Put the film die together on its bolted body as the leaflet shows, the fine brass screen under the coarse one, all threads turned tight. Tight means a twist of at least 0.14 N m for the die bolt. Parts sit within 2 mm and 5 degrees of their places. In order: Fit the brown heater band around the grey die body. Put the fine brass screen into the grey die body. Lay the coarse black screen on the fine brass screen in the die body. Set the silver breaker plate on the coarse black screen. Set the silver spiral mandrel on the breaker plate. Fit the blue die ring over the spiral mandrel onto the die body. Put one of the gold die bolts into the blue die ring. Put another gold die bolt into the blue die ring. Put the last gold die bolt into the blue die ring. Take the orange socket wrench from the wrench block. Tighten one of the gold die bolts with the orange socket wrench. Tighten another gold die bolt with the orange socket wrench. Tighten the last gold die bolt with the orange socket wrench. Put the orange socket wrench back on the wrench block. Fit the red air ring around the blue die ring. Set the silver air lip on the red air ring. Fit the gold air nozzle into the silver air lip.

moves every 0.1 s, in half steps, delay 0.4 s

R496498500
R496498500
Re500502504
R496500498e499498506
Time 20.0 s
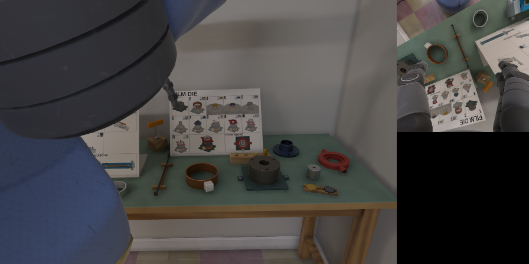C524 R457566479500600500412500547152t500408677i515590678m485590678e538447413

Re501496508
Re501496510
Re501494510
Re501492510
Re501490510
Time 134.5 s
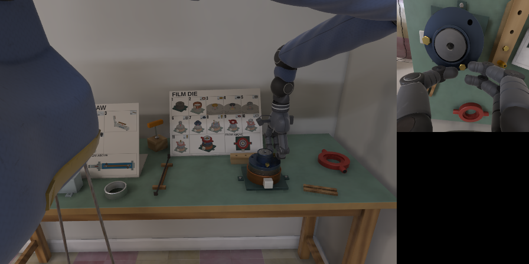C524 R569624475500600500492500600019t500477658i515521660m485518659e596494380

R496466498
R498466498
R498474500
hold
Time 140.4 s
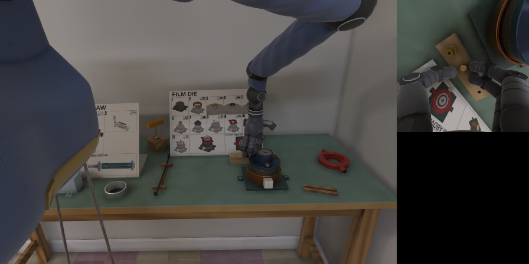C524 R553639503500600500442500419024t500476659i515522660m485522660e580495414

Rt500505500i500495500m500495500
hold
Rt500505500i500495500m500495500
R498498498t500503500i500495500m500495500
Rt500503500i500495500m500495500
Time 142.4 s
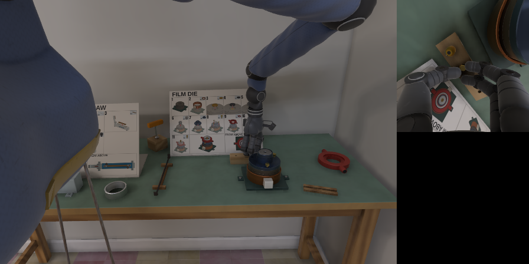C524 R553639503500600500442500419002t500485658i515513660m485506658e580495415

R496474500
R496472498
R498470498
R497466494500504500500
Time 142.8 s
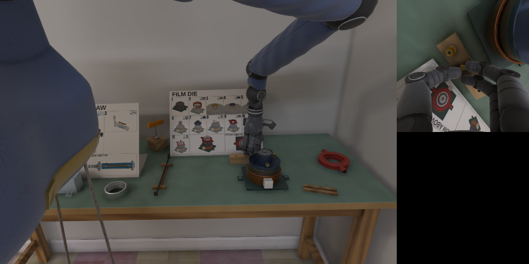C524 R553637503500600500442500419002t500485659i515513661m485506657e580494414

R493460487500508500500t500506497i500491496m500499500
R490452471500514500500
R484444450500520500500
R479438436500524500500
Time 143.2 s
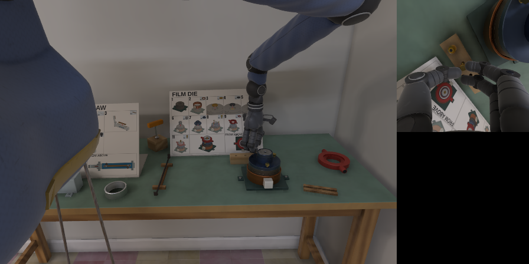C524 R553631503500600500441500419002t500485659i515513661m485506657e582492412

R478436430500526500500e529476446
R476440428498528502500e527476446
R475446423498528502500e525484444
R479474440498522500500e518494457
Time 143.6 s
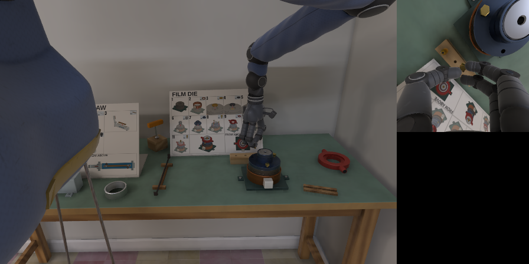C524 R550619494501600501430501428001t500486659i515513661m485505657e588487402

R489518467498512500500
R495544490
R498540498
R498524498
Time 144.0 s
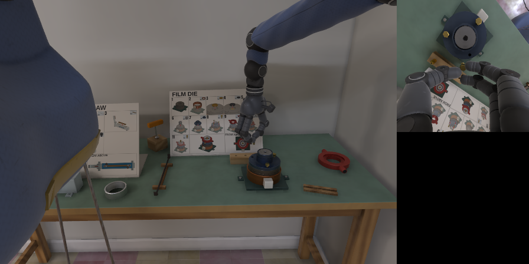C524 R546609479501600501418501443001t500486659i515513661m485505657e594483390

hold
hold
hold
hold
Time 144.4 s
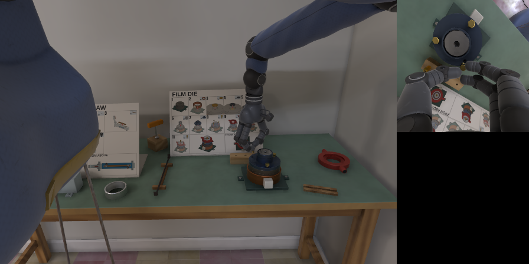C524 R546618478500600500417500445001t500486659i515513661m485505657e593486392

R496500498
R495500494
R493500491
R495502494
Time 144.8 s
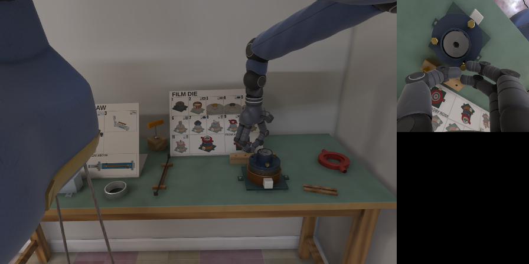C524 R546618477500600500417500445001t500486659i515513661m485505657e593486391

R496504496
R498504498
R498504498
hold
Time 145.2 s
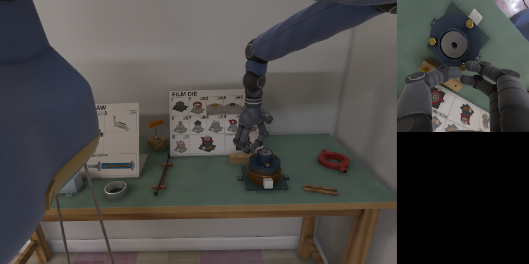C524 R545619476500600500417500445001t500486659i515513661m485505657e593487391

R496500498
hold
R498500500
R498500500
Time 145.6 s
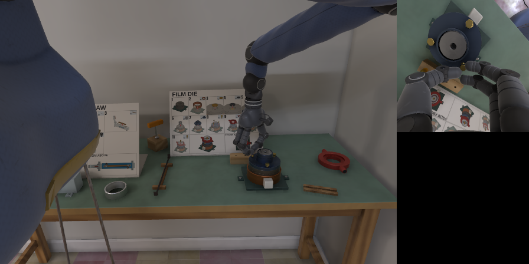C524 R545620476500600500417500445001t500486659i515513661m485505657e593487391

hold
R498498498
R498500498
R498502498
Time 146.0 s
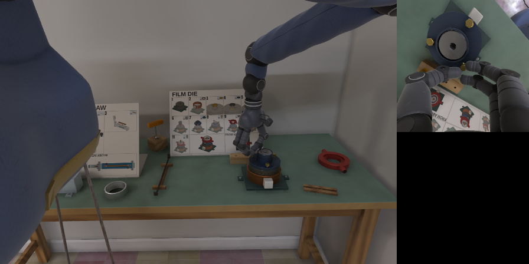C524 R545621476500600500417500445001t500486659i515513661m485505657e593488392

R498502500
R498504500
R498506498
R498506498
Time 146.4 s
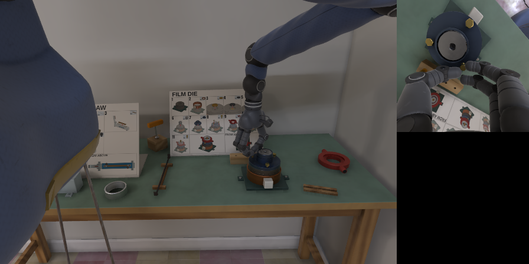C524 R545622476500600500417500445001t500486659i515513661m485505657e593488392

R496504498
R498496498t500505497i500490494
hold
hold
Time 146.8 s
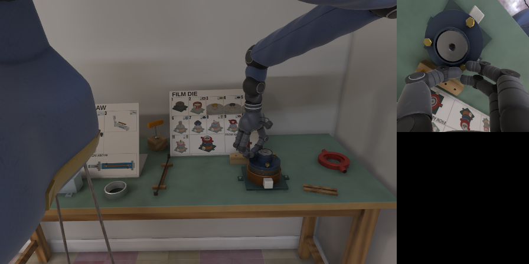C524 R545624476500600500417500445001t500486659i515514661m485505657e592489392

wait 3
Rt500505498i500491495
Rt500502499i500495498
Rt500499500i500501500
Rt500498500i500502500m500502500
Rt500497500i500503500m500503500
Rt500495500i500504500m500505500
Rt500492499i500508499m500512501
Rt500494500i500506499m500513502
hold
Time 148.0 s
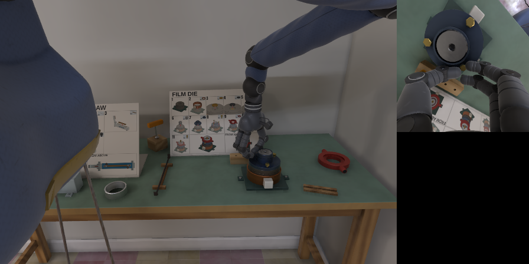C524 R545624476500600500417500445004t500484659i515515661m485506657e592489392

Rt500499500
Rm500503501
hold
hold
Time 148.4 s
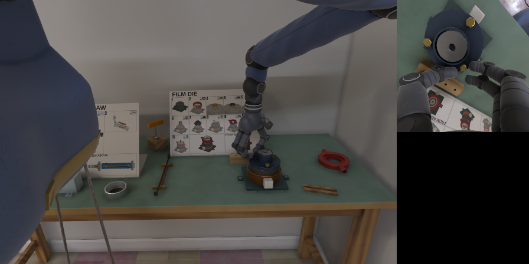C524 R545624476500600500417500445021t500477659i515522660m485519659e592489392

R496488498
R496474498
R498466500
R498468500
R496478498
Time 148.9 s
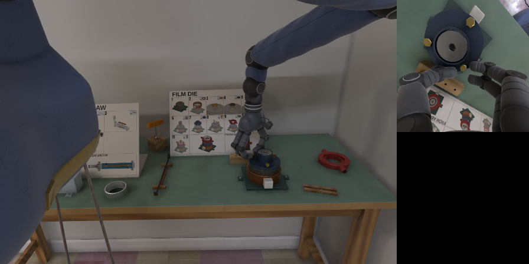C524 R545623476500600500417500445022t500477659i515522660m485521660e593489392

hold
hold
hold
hold
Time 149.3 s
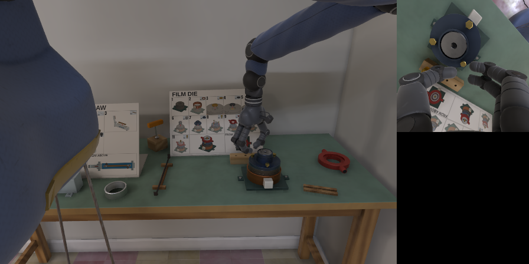C524 R545617476500600500417500445022t500477659i515522660m485521660e593487390

R498496498t500500501m500501501
Rt500491509i500509508m500509508
Rt500470519i500531518m500532519
Rt500448519i500551519m500551519
Rt500444509i500557509m500557509
Rt500463500
